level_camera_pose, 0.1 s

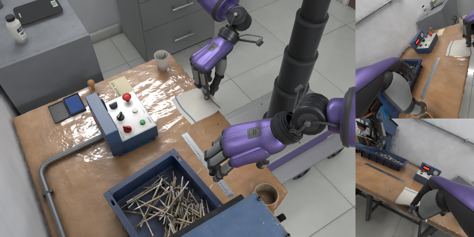R 77 1099 980, -6 95 -30, -86 -20 -48, 0, tips 26 69 218, 30 91 220, 11 78 110, -17 74 98, -38 73 89. L 152 972 564, 0 100 0, 100 0 -9, 112, tips 26 -13 218, 37 -151 219, 7 -151 219, -22 -152 213, -48 -156 191. Camera 1129, -4 79 61, 100 5 0
R519775495494595470414480452000t500500500i500500500m500500500r500500500l500500500 L538743391500600500600500491112t500500500i500500500m500500500r500500500l500500500

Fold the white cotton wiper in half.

R518774495507597477413495452000t505538485i507461482r499502499l501500500 Lt500501500
